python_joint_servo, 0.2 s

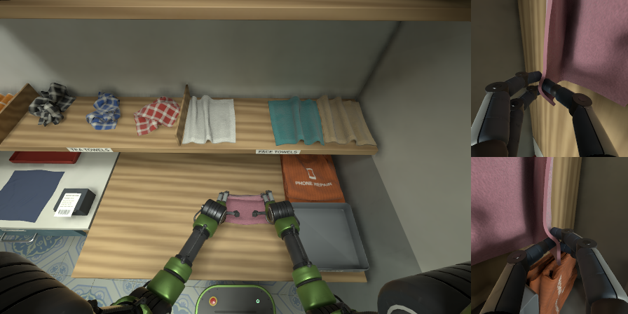R joints -11 -8 88 -1 -65 2, 524 -137 93, 80 13 -59, 58 10 81, 0, tips 0 4 142, 12 10 149, -12 20 143. L joints -25 -4 83 -4 -65 16, 526 50 93, 80 -15 -58, -57 11 -81, 0, tips 0 -4 142, 12 -19 143, -12 -9 149. Torso joints 817. Base. Head 0 54. Camera 105 0 1013, 58 0 -81, 0 -100 0
right.servo_j([-0.198, -0.147, 1.532, -0.010, -1.140, 0.035])
right.gripper.move(0.000)
right.move_thumb(0.000, 0.004, 0.142)
right.move_index(0.012, 0.010, 0.149)
right.move_middle(-0.012, 0.020, 0.143)
left.servo_j([-0.442, -0.074, 1.454, -0.072, -1.137, 0.278])
left.gripper.move(0.000)
left.move_thumb(0.000, -0.004, 0.142)
left.move_index(0.012, -0.019, 0.143)
left.move_middle(-0.012, -0.009, 0.149)
torso.move(0.817)
base.move(0.000, 0.000, 0.000)
head.move(-0.001, 0.951)

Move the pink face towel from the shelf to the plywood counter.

right.servo_j([-0.207, -0.177, 1.526, -0.013, -1.104, 0.045])
right.move_thumb(0.000, 0.030, 0.122)
right.move_index(0.012, -0.027, 0.129)
right.move_middle(-0.012, 0.015, 0.142)
left.servo_j([-0.459, -0.101, 1.449, -0.075, -1.111, 0.298])
left.move_thumb(0.000, -0.030, 0.122)
left.move_index(0.012, -0.013, 0.141)
left.move_middle(-0.012, 0.026, 0.128)
head.move(0.000, 0.951)
